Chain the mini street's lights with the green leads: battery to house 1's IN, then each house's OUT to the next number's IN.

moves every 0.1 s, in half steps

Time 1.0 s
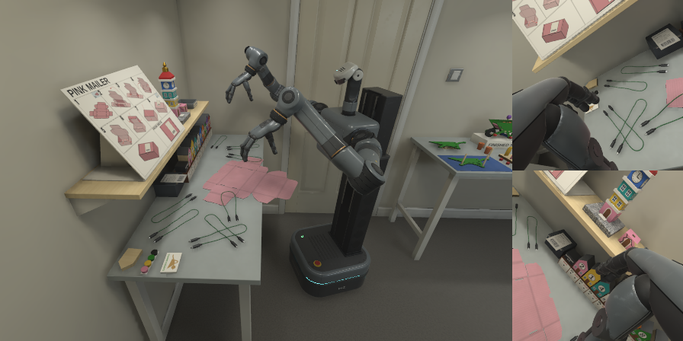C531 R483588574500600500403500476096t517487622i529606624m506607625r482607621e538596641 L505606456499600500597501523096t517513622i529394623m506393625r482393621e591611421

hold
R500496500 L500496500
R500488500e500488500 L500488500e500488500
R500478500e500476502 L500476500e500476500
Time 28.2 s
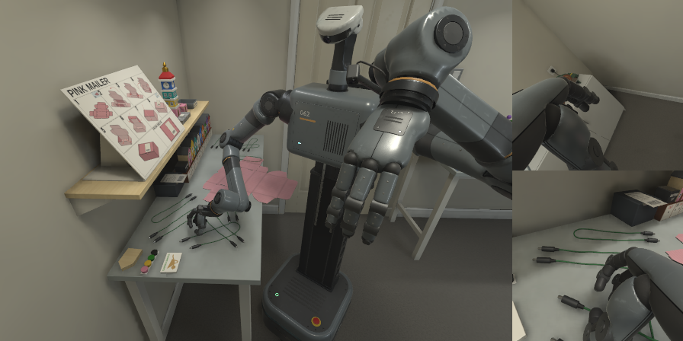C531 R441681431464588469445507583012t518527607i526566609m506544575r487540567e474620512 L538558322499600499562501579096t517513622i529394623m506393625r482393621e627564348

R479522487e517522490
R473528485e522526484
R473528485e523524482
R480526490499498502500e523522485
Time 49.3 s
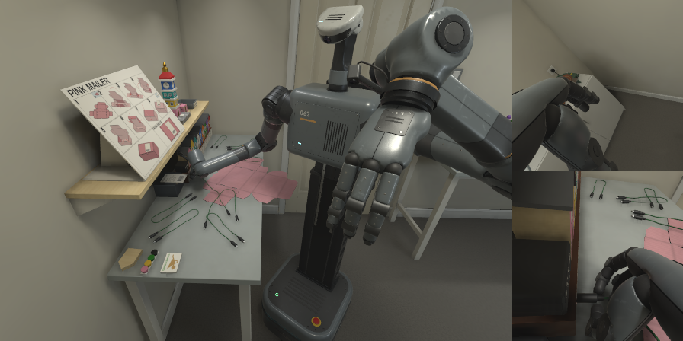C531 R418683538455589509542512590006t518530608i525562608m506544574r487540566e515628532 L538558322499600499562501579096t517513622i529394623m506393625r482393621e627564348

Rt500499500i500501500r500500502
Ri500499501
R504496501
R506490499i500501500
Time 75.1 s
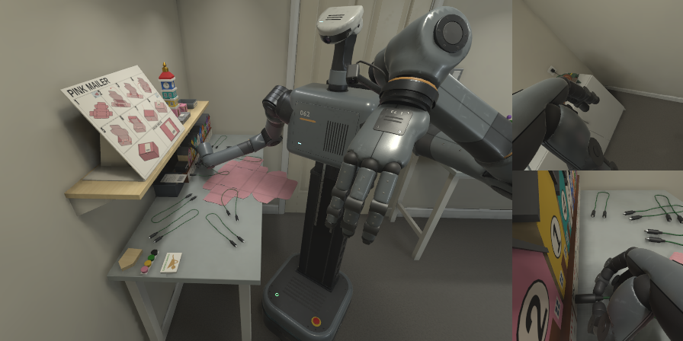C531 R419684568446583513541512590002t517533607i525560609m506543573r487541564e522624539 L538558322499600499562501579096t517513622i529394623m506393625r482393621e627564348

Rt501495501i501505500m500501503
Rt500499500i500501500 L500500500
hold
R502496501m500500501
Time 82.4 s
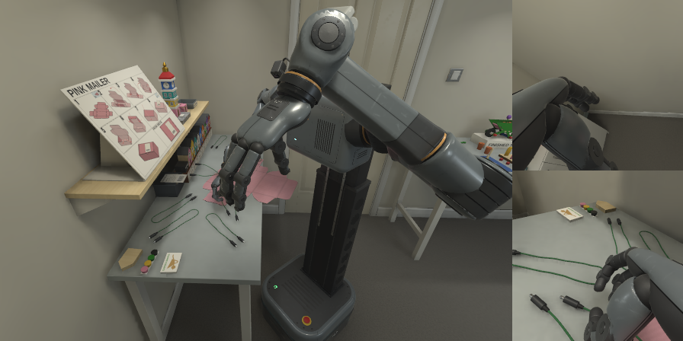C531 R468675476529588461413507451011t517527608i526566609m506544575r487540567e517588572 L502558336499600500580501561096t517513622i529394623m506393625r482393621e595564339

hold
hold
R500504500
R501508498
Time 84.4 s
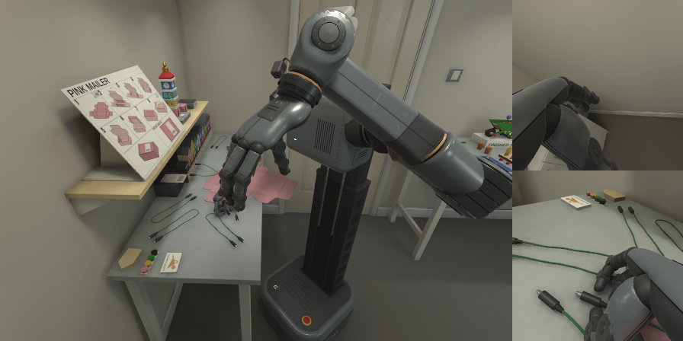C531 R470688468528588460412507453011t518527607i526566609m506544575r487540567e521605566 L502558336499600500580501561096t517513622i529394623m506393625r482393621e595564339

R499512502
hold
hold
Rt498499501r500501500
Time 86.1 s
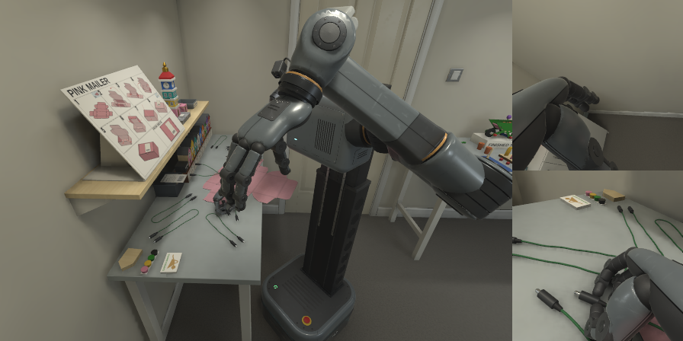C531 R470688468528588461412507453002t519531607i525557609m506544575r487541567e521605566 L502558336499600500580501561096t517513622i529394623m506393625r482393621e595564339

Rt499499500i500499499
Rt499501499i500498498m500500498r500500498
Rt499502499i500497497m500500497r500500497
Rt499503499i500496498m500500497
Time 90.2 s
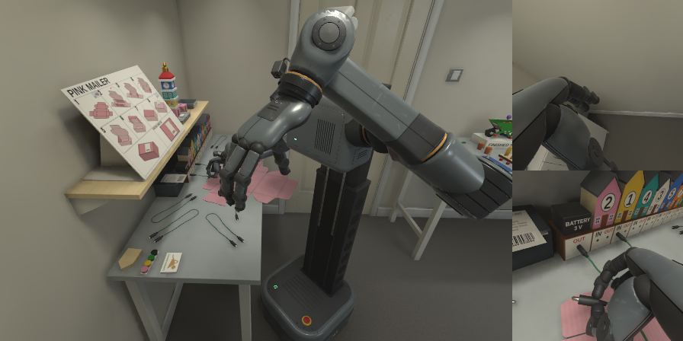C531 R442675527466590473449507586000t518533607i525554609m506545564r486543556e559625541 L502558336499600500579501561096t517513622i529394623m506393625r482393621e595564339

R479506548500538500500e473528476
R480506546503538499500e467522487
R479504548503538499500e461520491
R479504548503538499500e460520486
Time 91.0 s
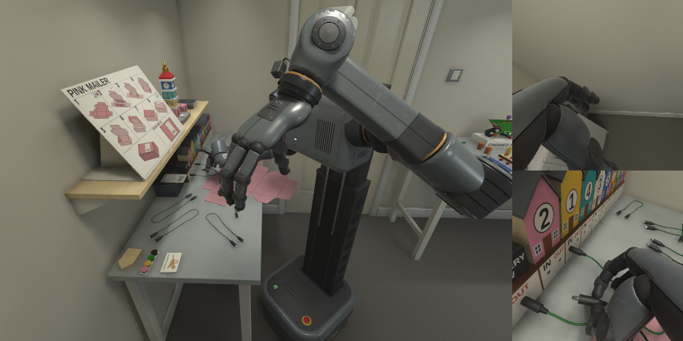C531 R433678548459591494502507600000t518533607i525554609m506545564r486543556e542634534 L502558336499600500580501561096t517513622i529394623m506393625r482393621e595564339

R473514526502520501500
R474518516503512499500t502505498
R477514508
R486510503
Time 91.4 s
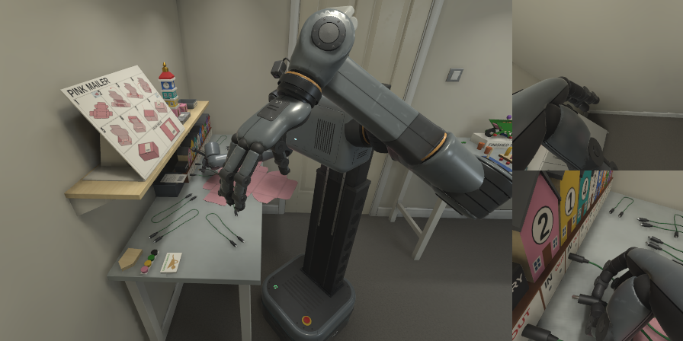C531 R427681552459591499512507599000t518533607i525554609m506545564r486543556e534636532 L502558336499600500579501561096t517513622i529394623m506393625r482393621e595564339

R494506500
hold
hold
hold
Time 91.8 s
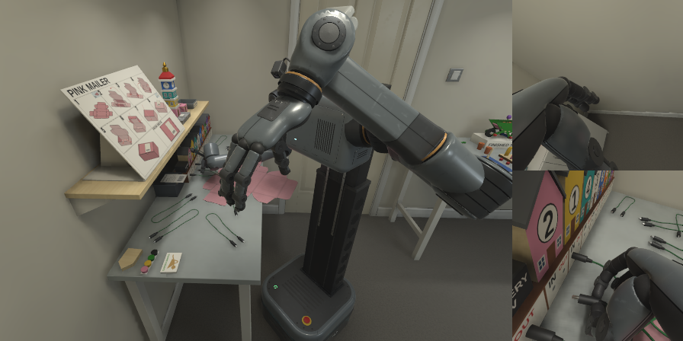C531 R426682552459591499512507599000t518533607i525554609m506545564r486543556e533636532 L502558336499600500579501561096t517513622i529394623m506393625r482393621e595564339

R494500500500502500500
R487500501500504500500
R480500503498508499500
R475500503498510499500e468502498
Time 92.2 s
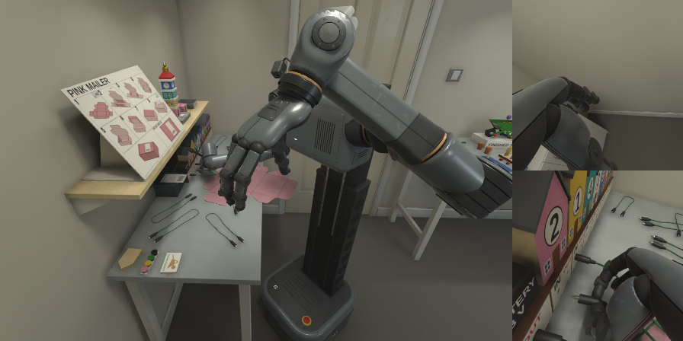C531 R424682553459591500515507599000t518533607i525554609m506545564r486543556e530637531 L502558336499600500580501561096t517513622i529394623m506393625r482393621e595564339

R480502503
R484502502500502500500
R487500501
R487498499
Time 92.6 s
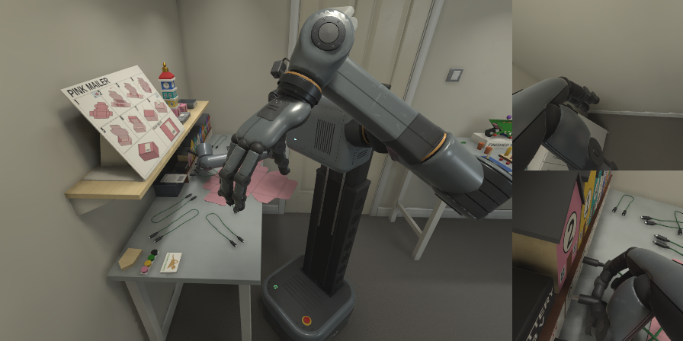C531 R420682553459591501518508598000t518533607i525554609m506545564r486543556e525637531 L502558336499600500580501561096t517513622i529394623m506393625r482393621e595564339

R491498501
R493500501
Rt502506498
Rt502507497i500494496
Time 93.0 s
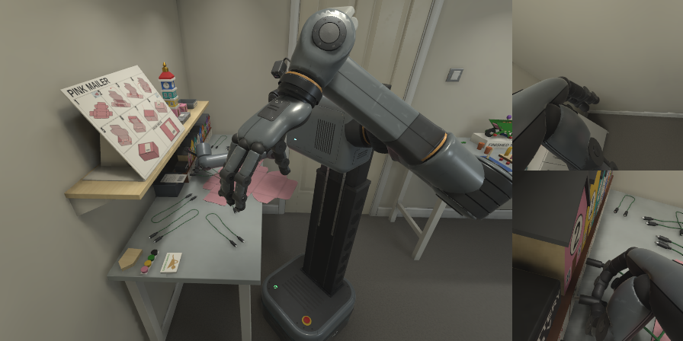C531 R419682553459591501518508598000t518533607i525554609m506545564r486543556e524637530 L502558336499600500580501561096t517513622i529394623m506393625r482393621e595564339

R498500499t502508497i500493496
Rt502509496i499492495
Rt502512494i499489493r500500501
R495500496501500503500t504518491i499484489
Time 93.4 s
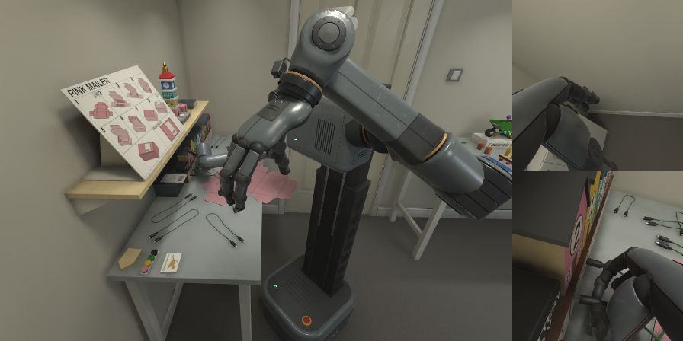C531 R419682553459591501518508598000t518533607i525554609m506545564r486543556e524637530 L502558336499600500580501561096t517513622i529394623m506393625r482393621e595564339

R490500492t504518490
R489498489500500504500t504519490i499482488
R487498489500500504500
R485498488500500504500 L499500497
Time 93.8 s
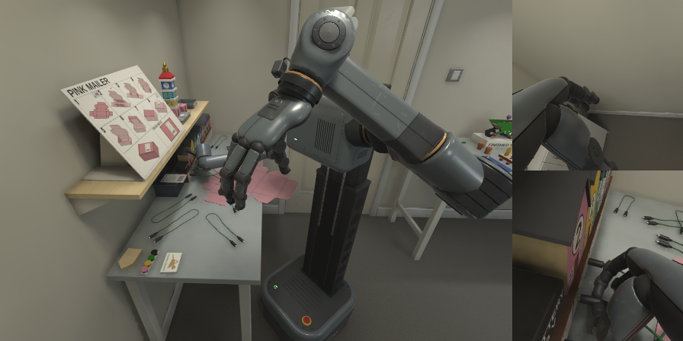C531 R418682553457590502519507598000t517534607i525555610m506545564r486543557e524637530 L502558337499600500580501561096t517513622i529394623m506393625r482393621e595564339

R484498487500498506500
R481498488500498504500 L499502497
R483496489
R483496489 L499502497
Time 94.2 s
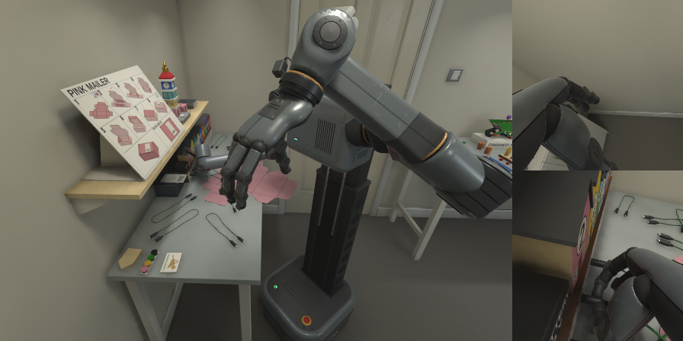C531 R417682553455589503520507598000t517535607i525556611m506545564r486543557e523637529 L503558337499600500580501560096t517513622i529394623m506393625r482393621e595564339

L497502497
hold
Ri499480486
Rt506520488i498477482
R488498491t508526483i498472475
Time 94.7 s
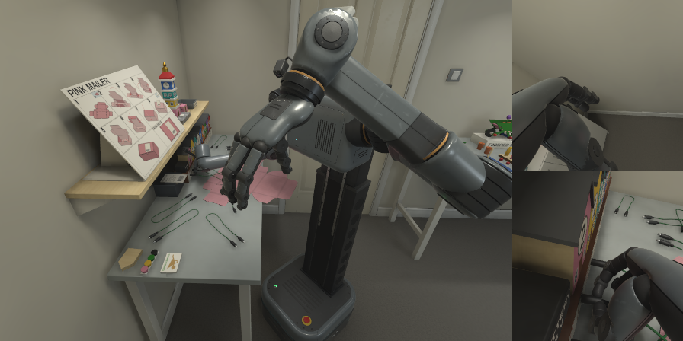C531 R417682553455589503520507598000t516536607i525556611m506545564r486543557e522637529 L503558337499600500580501561096t517513622i529394623m506393625r482393621e595564339

R494498493t508527482i498472474
R498498495
R501498498i498471473 L494502498
R503498499t508526481
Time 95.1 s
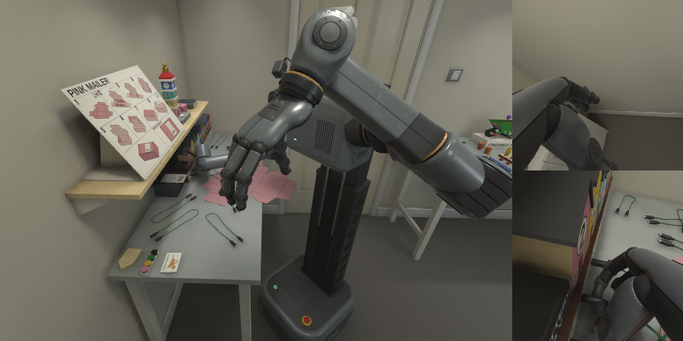C531 R417682553455589502520508598000t516536607i525556611m506545564r486543557e523637529 L502558336499600500579501561096t517513622i529394623m506393625r482393621e595564339

R501498498t506521487i498476481
Rt502508496i499491495
R501498498t500499500i500501500 L500500500
Ri500502500
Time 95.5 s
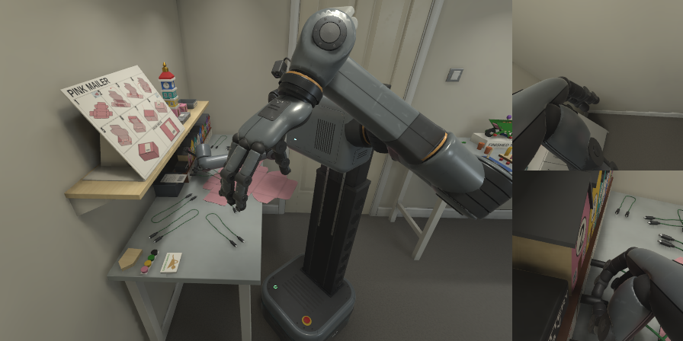C531 R417682553455589502519508598000t516535608i525557611m506545564r486543557e524637529 L502558336499600500579501561096t517513622i529394623m506393625r482393621e595564339

Rt500498500i500502500
Rt500497500i500502500
Rt501494500i501506499m500500502r500499501
Rt501496500m500499505r500499505
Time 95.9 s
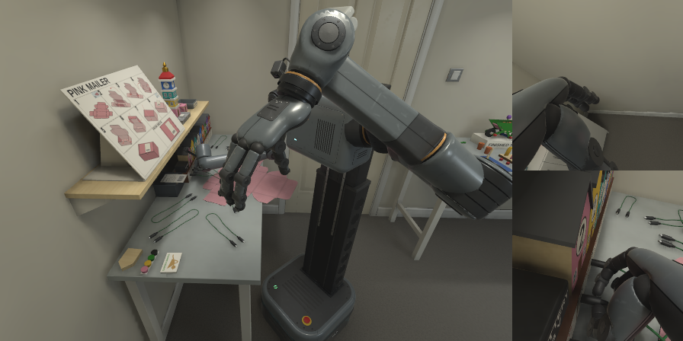C531 R417682553455589502519507598006t517531608i525562610m506545565r486543557e524637529 L502558336499600500579501561096t517513622i529394623m506393625r482393621e595564339

Rt501499500i500502499m500498507r500497507
R499500497i500499499m500499507r500498507 L501500498
Rm500500506
R501496498t500501500r500500503
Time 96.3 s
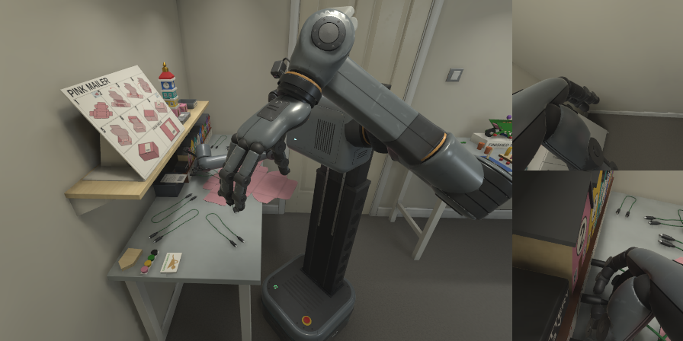C531 R417682552455589502519507598006t517531608i525562609m506543573r487540565e524637529 L502558336499600500580501561096t517513622i529394623m506393625r482393621e595564339

R504490500t500499500i500501500
R513480501t500499500m500500501
R519474501t500497500i500503500
R526468500e523496511
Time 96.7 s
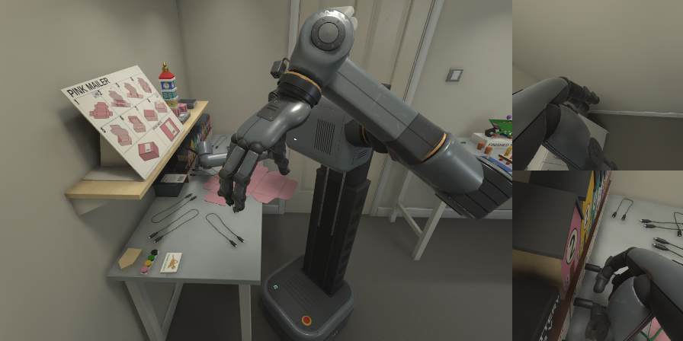C531 R420677552454589502519508598008t517529608i525564609m506544575r487540567e526637530 L502558336499600500580501561096t517513622i529394623m506393625r482393621e595564339

R528468500t500498500
R523474501t500498500
R517484500
R507492499 L500500500
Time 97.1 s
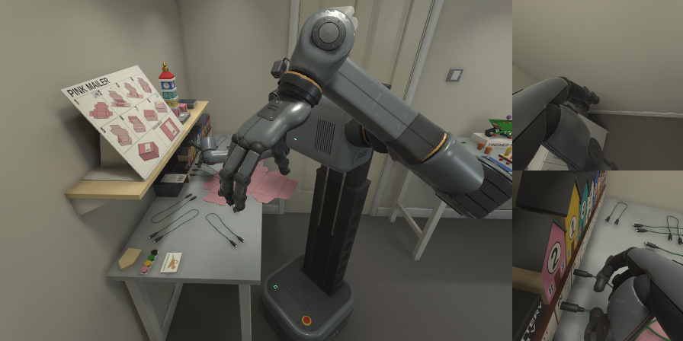C531 R424672552454589502519507598011t517527607i526565609m506544575r487540567e531637531 L502558336499600500580501561096t517513622i529394623m506393625r482393621e595564339

hold
R500500500
hold
hold
R504500495500496500500
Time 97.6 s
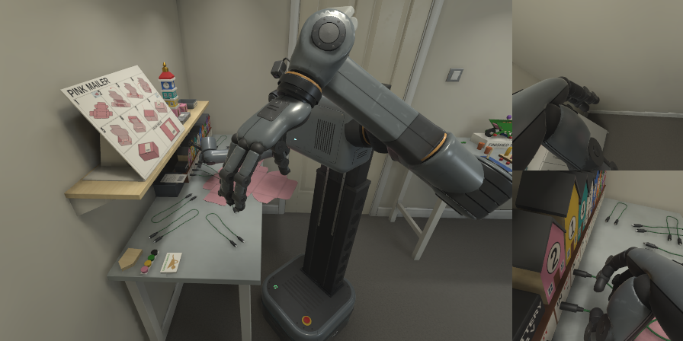C531 R424672552455589502518507598011t517527607i526565609m506544575r487540567e531637531 L502558336499600500580501561096t517513622i529394623m506393625r482393621e595564339

R510500487500488500500
R518500477500478500500
R525502469500472500500
R529502464499466502500e556482522
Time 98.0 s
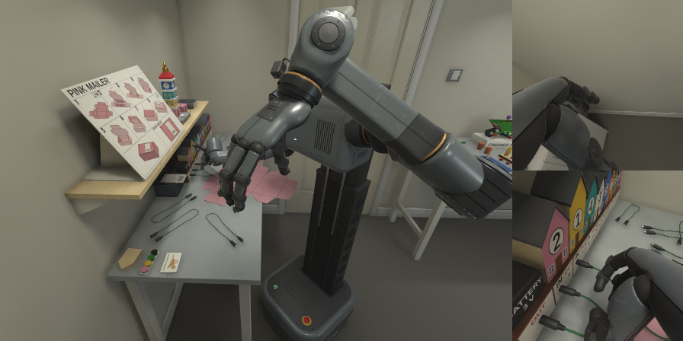C531 R429673546455589494501507600011t517527608i526565609m506544575r487540567e538636533 L502558336499600500579501561096t517513622i529394623m506393625r482393621e595564339

R531502461499462502500e556478527
R530502462500462500500e553476523
R528502462498464499500e549474522
R529502460498464499500e547472523
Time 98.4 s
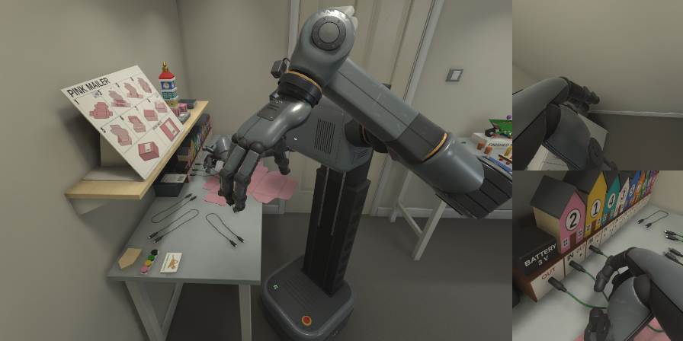C531 R435673537458589482474507596011t517527608i526565609m506544575r487540567e550630538 L502558336499600500580501561096t517513622i529394623m506393625r482393621e595564339

R529502460500462500500e543470526
R531502461499462502500e541466527
R530502462497462501500
R528502462498464499500
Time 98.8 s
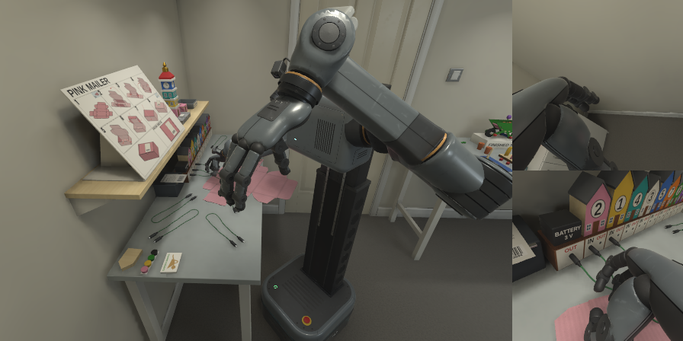C531 R442673528464589471448507585011t517527608i526565609m506544575r487540567e558624543 L502558336499600500580501561096t517513622i529394623m506393625r482393621e595564339

R529502460498464499500
R529502460500462500500
R528502462500462500500
R526500461497464501500e507460535
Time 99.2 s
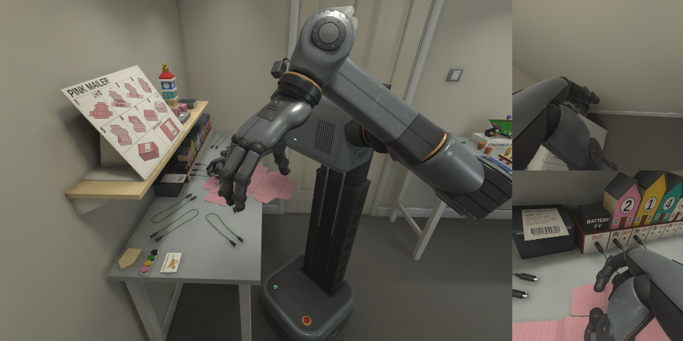C531 R448674519473589463427507568011t517527608i526565609m506544575r487540567e563616549 L502558336499600500580501561096t517513622i529394623m506393625r482393621e595564339

R527502459497464501500
R529502460498462499500
R529502460500462500500
R526502461500464500500
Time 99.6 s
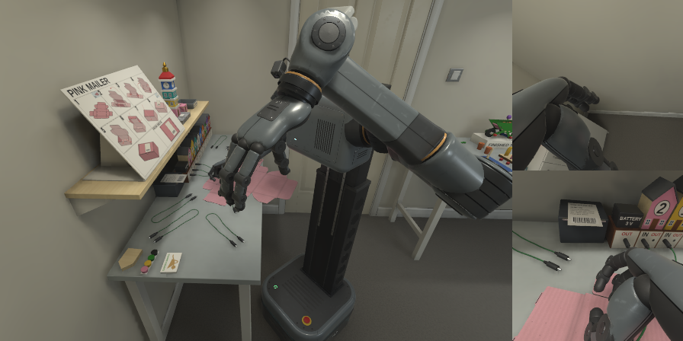C531 R455674510484589456411507546011t517527608i526565609m506544575r487540567e563608556 L502558336499600500580501561096t517513622i529394623m506393625r482393621e595564339

R527502459498464499500
R527500459498462499500
R527500459498462499500
R527502459498462499500e459462538
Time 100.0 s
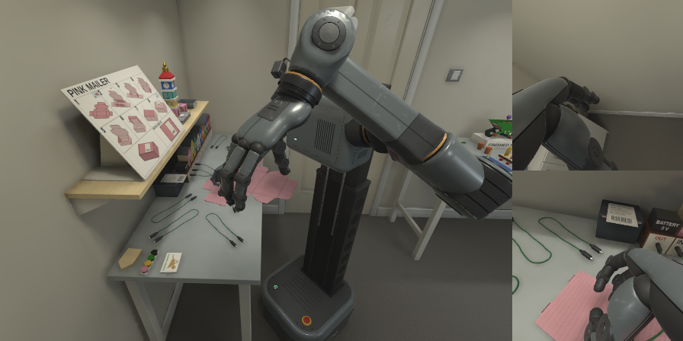C531 R461674501497588453402507519011t517527608i526565609m506544575r487540567e559601563 L502558336499600500580501561096t517513622i529394623m506393625r482393621e595564339

R528502457500462500500e454464535
R527502459500464500500
R527502459498464499500
R526500457498464499500
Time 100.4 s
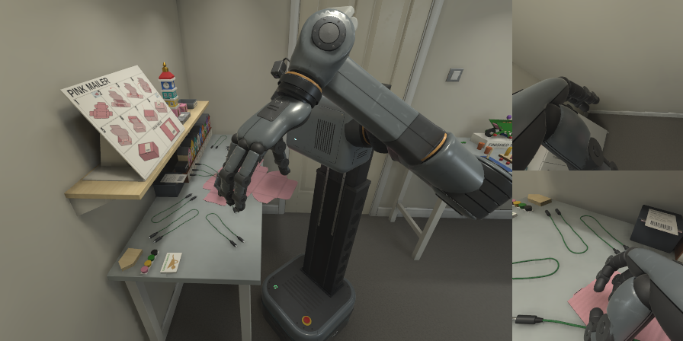C531 R468675491510588454401507492011t517527608i526565609m506544575r487540567e549594570 L502558336499600500579501561096t517513622i529394623m506393625r482393621e595564339

R526500457498462499500
R525502458498462499500
R524504460500466500500
R522510468500472500500
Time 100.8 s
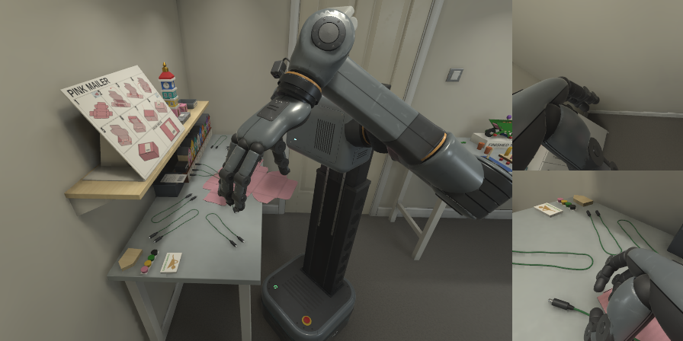C531 R473676483521588458406507467011t517527608i526565609m506544575r487540567e535589573 L502558336499600500579501561096t517513622i529394623m506393625r482393621e595564339

R516514476500480500500
R509516488500490500500
R502514494498496499500
R500508500
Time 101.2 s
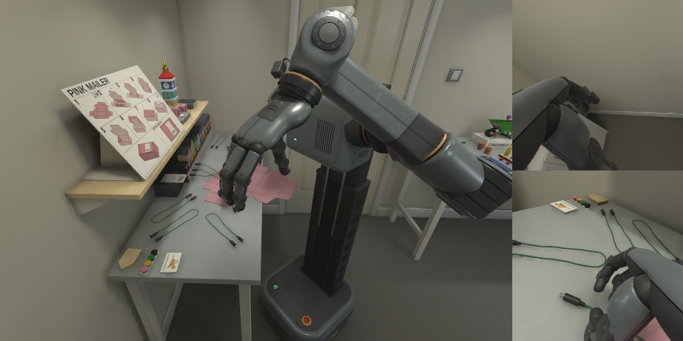C531 R475679480524588459409507460011t517527608i526565609m506544575r487540567e530590573 L502558336499600500579501561096t517513622i529394623m506393625r482393621e595564339

hold
hold
hold
R501506492
R502514484
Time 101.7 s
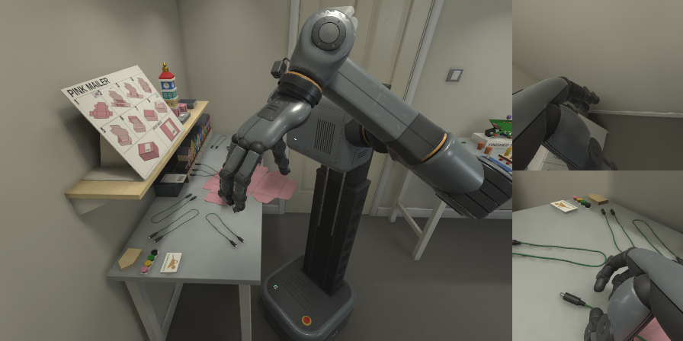C531 R475680480525588458409507460011t517527608i526565609m506544575r487540567e530591573 L502558336499600500580501561096t517513622i529394623m506393625r482393621e595564339

R503522475
R506528470503500499500
R506528470
R503526477
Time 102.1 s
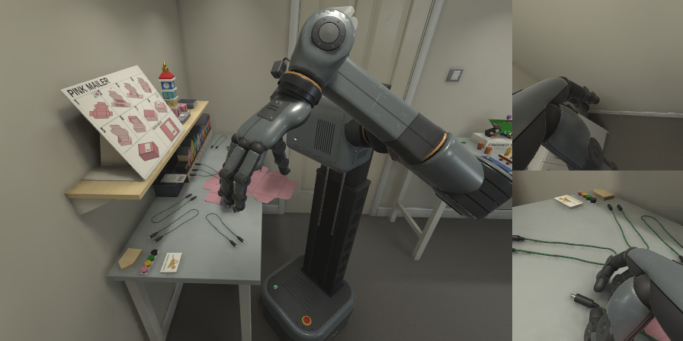C531 R476685474525588459409507460011t517527608i526565609m506544575r487540567e530600570 L502558336499600500580501561096t517513622i529394623m506393625r482393621e595564339

R502522490
R501520496
R500514500
R501514503
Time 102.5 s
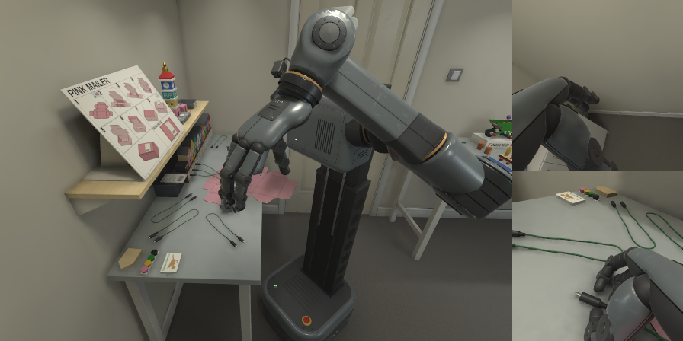C531 R476688472524588459409507460011t517527607i526565609m506544575r487540566e531603568 L502558336499600500580501561096t517513622i529394623m506393625r482393621e595564339

hold
hold
Rt500500501r500501501
Ri500501500
Rr500501502
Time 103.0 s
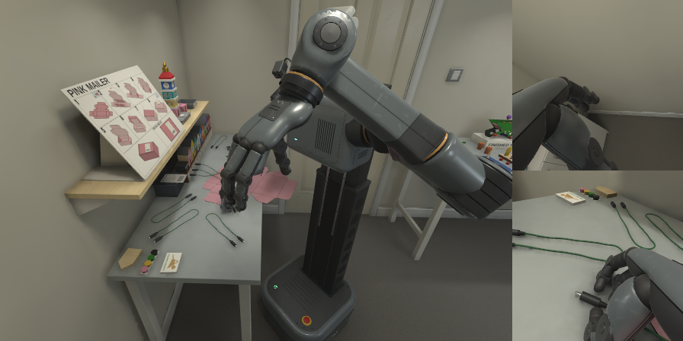C531 R476688472523589460409506460011t517527607i526565609m506544575r487540566e531604568 L503558336499600500580501561096t517513622i529394623m506393625r482393621e595564339

R499506504
R498502506
hold
R499506504
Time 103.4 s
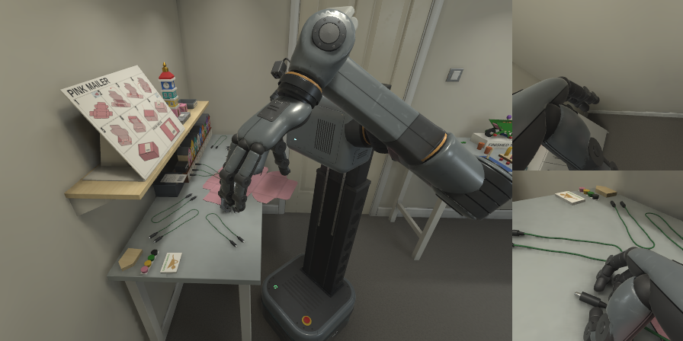C531 R476688473524588460409507460011t518527608i526566609m506544575r487540567e531603568 L502558336499600500579501561096t517513622i529394623m506393625r482393621e595564339

hold
Rt500505500i500495499r500500499
R499506502499498497500
Ri500495500
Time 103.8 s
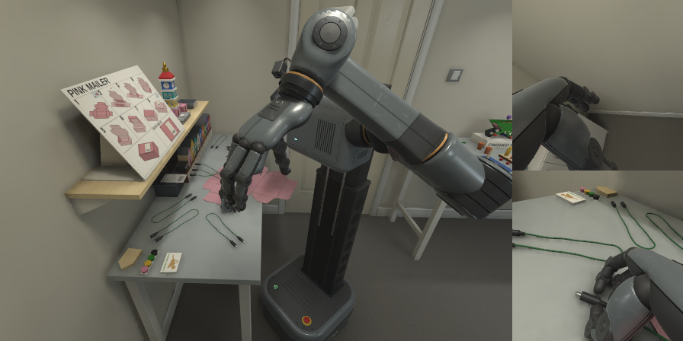C531 R476688473524588460409507459005t518531607i525562609m506544575r487540566e530603568 L502558336499600500579501561096t517513622i529394623m506393625r482393621e595564339

Ri499495500
hold
Rt499501500i499495500
Rt499502500i500499500
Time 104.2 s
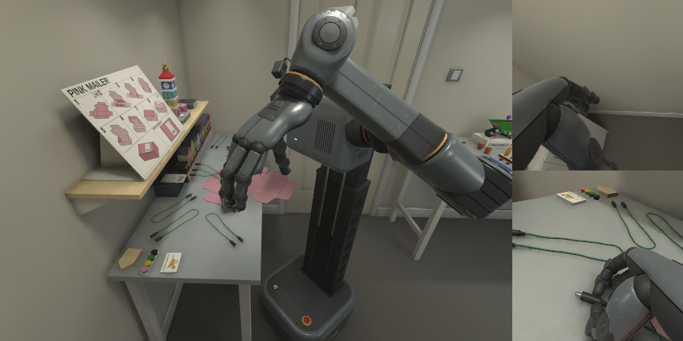C531 R476688473525588460409507459002t518532607i525557609m506544575r487540566e530603568 L502558336499600500580501561096t517513622i529394623m506393625r482393621e595564339

Rt500500499i500499499
Rt500502499i500498498m500500497r500500497
Rt500501499i500497498
R499504504t500503499i500496498m500500497r500500497
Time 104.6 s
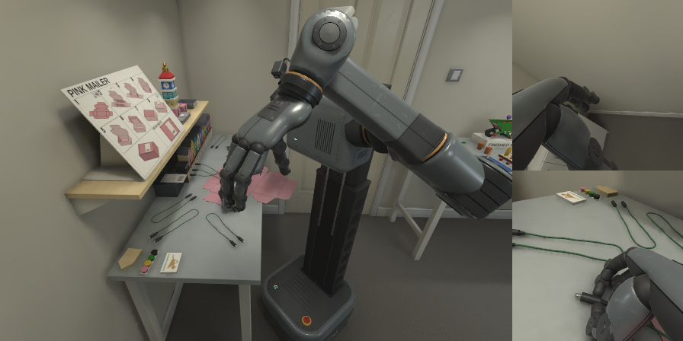C531 R476689473525588460409507459001t518533606i525557608m506544572r487540563e530603568 L502558336499600500579501561096t517513622i529394623m506393625r482393621e595564339

R499500504i500496499m500500497r500500497
R499492502m500500497
R500484500t500502500m500500497r500500497
R500480500t501501500i500499499m500500497r500501498
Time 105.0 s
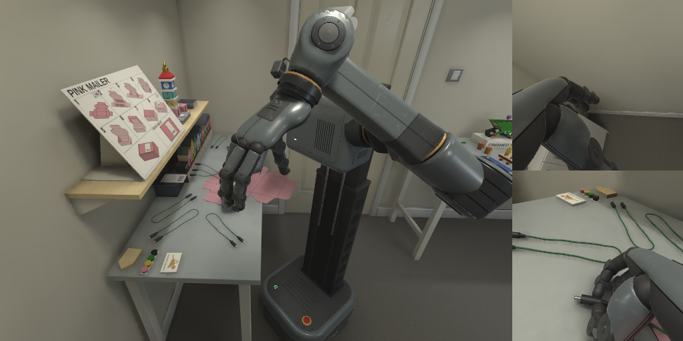C531 R476686473525588459409507459000t517533607i525555608m506544568r487540560e529601569 L502558336499600500580501561096t517513622i529394623m506393625r482393621e595564339

R500482500m500500499r500501499
R500488500r500501501
R500494500t501502500i500498500
hold
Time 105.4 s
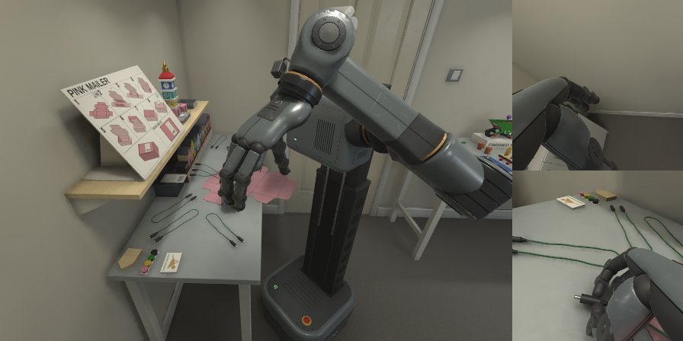C531 R476684473525588459409507459000t518533607i525556609m506544568r487542561e529600570 L502558336499600500580501561096t517513622i529394623m506393625r482393621e595564339

hold
hold
R500490500500502500500t501505498i500495497e497492503
R499482504m500501498r500500498
